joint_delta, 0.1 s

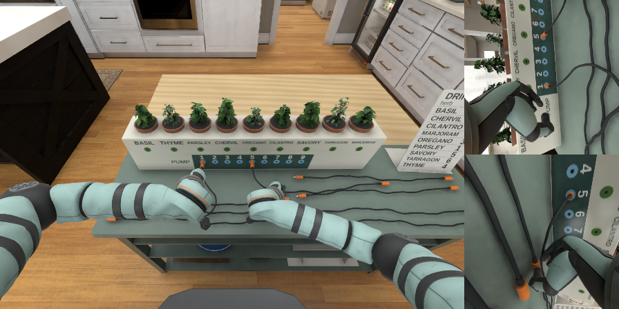R joints 37 26 -62 94 32 -123 91, 456 -182 788, 1 -65 -76, 100 2 0, 8, tips 15 25 90, 15 54 91, 6 36 62. L joints 55 40 -75 120 49 -124 89, 444 133 897, 29 57 -77, -89 45 0, 8, tips 14 -25 90, 15 -54 91, 5 -37 62. Torso joints 286. Base. Head 0 45. Camera 117 0 1411, 65 0 -76, 0 -100 0

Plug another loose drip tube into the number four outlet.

R518511486491492538481499t500500501i500499500m500500499 L500500500500500499500500t500500500i500501500m500500500 B500500500
